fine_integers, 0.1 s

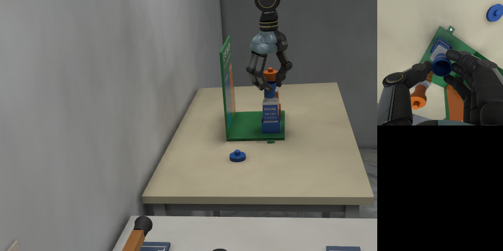R 775 92 985, 1 1 -100, 64 77 1, 38, tips 0 -28 175, 30 20 176, 0 33 179, -30 20 176. Base. Camera 141 1547 1465, 52 -77 -36, -85 -52 -10
77510,9229,98478,10713,29498,154,3796,0,-2786,17482,3034,1992,17620,0,3340,17858,-3034,1975,17605,0,0,0

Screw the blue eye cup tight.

77361,9487,98303,16984,26456,45,2340,0,-1628,17090,3034,2017,17612,0,1947,17605,-3034,2041,17589,-14,0,5
